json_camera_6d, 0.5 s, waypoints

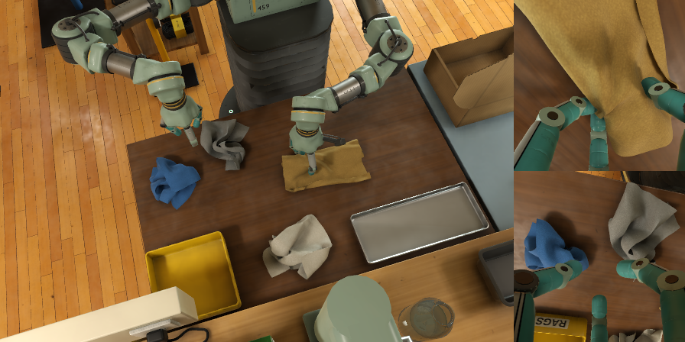R -184 -106 1155, 8 41 91, 99 3 -11, 43, tips 0 -30 146, 26 15 147, -26 15 146. L 142 -49 1237, 8 41 91, 23 88 -42, 33, tips 0 56 146, 8 -6 148, -7 -5 148. Base. Camera 1953, -7 -41 -91
{"right": {"position": [-0.184, -0.106, 1.155], "rotation": [0.074, -0.909, 0.409, 0.994, 0.033, -0.105], "gripper": 0.043, "thumb": [0.000, -0.030, 0.146], "index": [0.026, 0.015, 0.147], "middle": [-0.026, 0.015, 0.146]}, "left": {"position": [0.142, -0.049, 1.237], "rotation": [0.971, -0.238, 0.024, 0.226, 0.879, -0.419], "gripper": 0.033, "thumb": [0.000, 0.056, 0.146], "index": [0.008, -0.006, 0.148], "middle": [-0.007, -0.005, 0.148]}, "base": [0.000, 0.000, 0.000]}

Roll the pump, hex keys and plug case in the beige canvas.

{"right": {"position": [-0.178, -0.098, 1.161], "rotation": [-0.144, -0.896, 0.419, 0.986, -0.165, -0.014], "gripper": 0.044, "thumb": [0.000, -0.030, 0.146], "index": [0.026, 0.015, 0.146], "middle": [-0.026, 0.015, 0.146]}, "left": {"position": [0.141, -0.056, 1.221], "rotation": [0.971, -0.238, 0.024, 0.226, 0.878, -0.421], "gripper": 0.036, "thumb": [0.000, 0.029, 0.143], "index": [-0.020, 0.011, 0.125], "middle": [0.022, 0.012, 0.124]}, "base": [0.000, 0.000, 0.000]}
